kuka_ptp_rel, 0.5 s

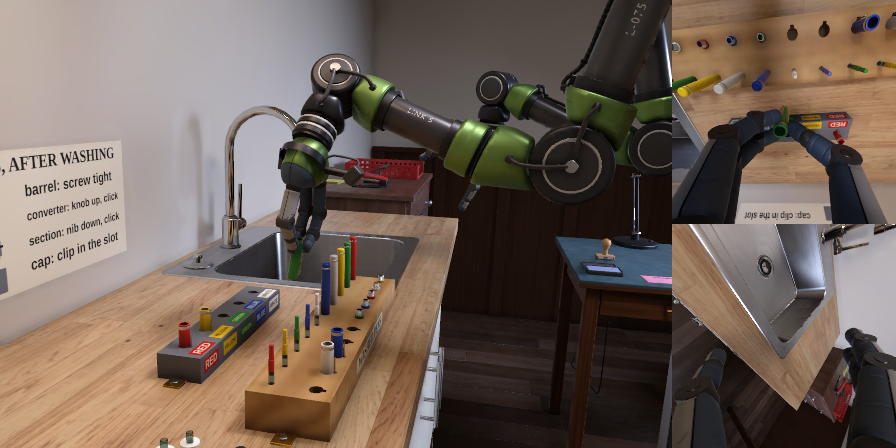R joints 20 -22 137 0 -109 2, 393 -338 201, 67 -27 -70, 64 -26 72, 126, tips 0 -75 146, 12 74 147, -12 74 147. L joints -5 9 103 -39 -99 -101, 547 245 168, 13 -4 -99, 14 99 -2, 5, tips 0 11 145, 12 -11 147, -12 -10 147. Torso joints 830. Base. Camera 260 1032 365, 27 -94 -20, -96 -28 2

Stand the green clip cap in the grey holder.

R: PTP_REL {A1 0.07, A2 -0.13, A3 0.12, A4 0.02, A5 0.05, A6 -0.06}
L: PTP_REL {A1 -0.17, A2 7.25, A3 -17.81, A4 1.45, A5 12.46, A6 9.85}
L: GRIP(0.0)
